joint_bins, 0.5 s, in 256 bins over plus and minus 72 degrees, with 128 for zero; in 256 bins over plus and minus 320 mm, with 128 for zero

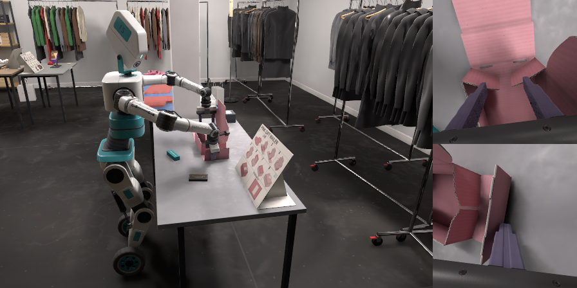R joints 79 51 -102 83 -66 50 -163, 526 -207 813, 11 50 -86, 5 -87 -50, 0. L joints 88 26 -100 75 -84 73 -41, 545 109 865, 1 -14 -99, 100 1 1, 70. Torso joints 362. Base. Camera 193 -1927 1628, 18 90 -38, 98 -20 1

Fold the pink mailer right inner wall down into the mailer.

135 127 130 136 125 132 136 0 128 128 128 128 128 128 128 139 128 128 128 128
